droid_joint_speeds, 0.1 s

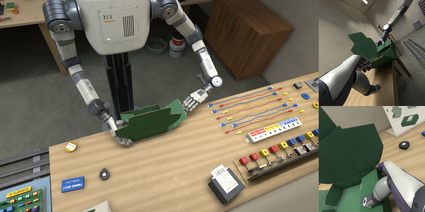R joints -26 7 -13 102 50 -23 25, 379 -50 61, 22 86 -46, 93 -33 -18, 96, tips 14 -9 123, 21 106 124, 4 106 125, -13 107 121, -29 105 102. L joints -19 43 0 81 121 -72 -111, 331 312 70, 16 -52 -84, -25 80 -55, 55, tips 15 -12 124, 21 -82 125, 4 -82 125, -13 -83 121, -28 -85 109. Torso joints 847. Base. Camera 874 -139 1002, -52 26 -81, 35 93 7

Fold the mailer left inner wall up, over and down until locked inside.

[0.00, 0.00, 0.00, 0.00, 0.00, 0.00, 0.00, 0.00, 0.000, 0.000, 0.000, 0.000, 0.000, 0.000, 0.000, 0.000, 0.000, 0.000, 0.000, 0.000, 0.000, 0.000, 0.000, 0.53, -0.13, -0.36, -0.34, 0.03, -0.61, -0.15, 0.42, 0.000, 0.000, 0.000, 0.000, 0.000, 0.000, 0.000, 0.000, 0.000, 0.000, 0.000, 0.000, 0.000, 0.000, 0.000, 0.000, 0.000, 0.000, 0.00]
